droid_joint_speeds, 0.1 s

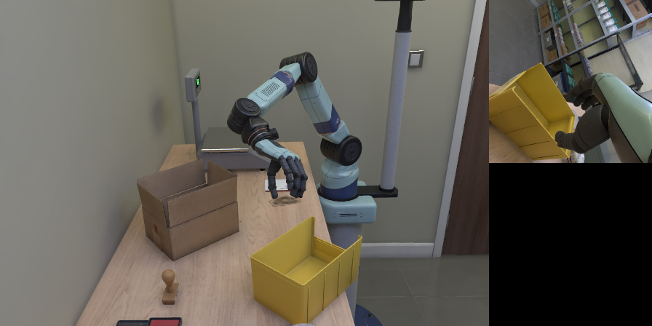R joints -31 33 33 71 42 64 -111, 263 585 212, -1 49 -87, -82 49 29, 51, tips 15 14 124, 21 80 125, 4 80 125, -12 81 122, -28 83 109. Camera 320 1493 682, 4 -92 -39, -100 -3 -4

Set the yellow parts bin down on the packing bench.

[0.01, -0.02, 0.01, 0.03, 0.01, -0.01, -0.01, 0.47, 0.000, 0.000, 0.000, 0.000, 0.000, 0.000, 0.000, 0.000, 0.000, 0.000, 0.000, 0.000, 0.000, 0.000, 0.000]
